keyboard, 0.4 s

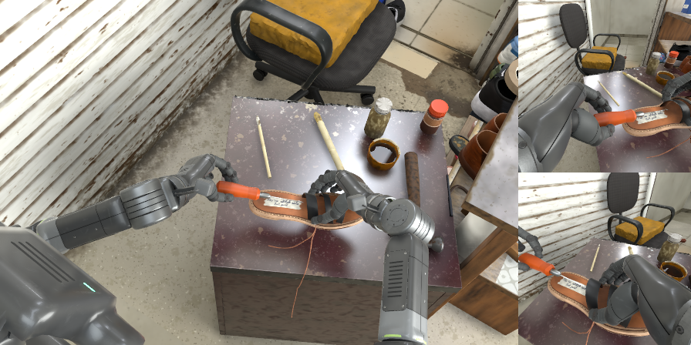R 147 939 496, -63 78 5, 0 -6 100, 50, tips 16 6 124, 21 65 125, 4 78 126, -12 82 122, -28 82 109. L -29 912 509, 59 80 4, -5 8 -100, 20, tips 15 -28 124, 23 -63 125, 7 -64 125, -10 -42 56, -22 -42 51. Camera 1044, 3 86 51, 100 -3 0

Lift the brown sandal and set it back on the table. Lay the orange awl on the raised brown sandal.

R> d1 s1 i2 j1 x15 L> d52 f5 s6 l1 x14
